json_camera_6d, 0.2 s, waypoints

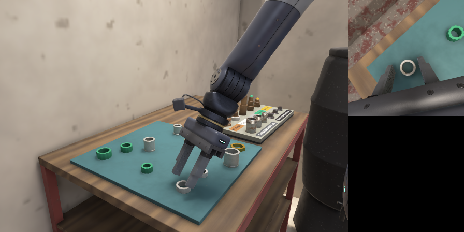R 23 131 552, -44 90 5, -48 -28 83, 48. Base. Camera 1168, 0 -95 -32
{"arm": {"position": [0.023, 0.131, 0.552], "rotation": [-0.761, -0.339, -0.553, -0.479, -0.282, 0.831], "gripper": 0.048}, "base": [0.000, 0.000, 0.000]}

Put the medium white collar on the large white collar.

{"arm": {"position": [0.022, 0.144, 0.557], "rotation": [-0.761, -0.339, -0.553, -0.478, -0.282, 0.832], "gripper": 0.048}, "base": [0.000, 0.000, 0.000]}
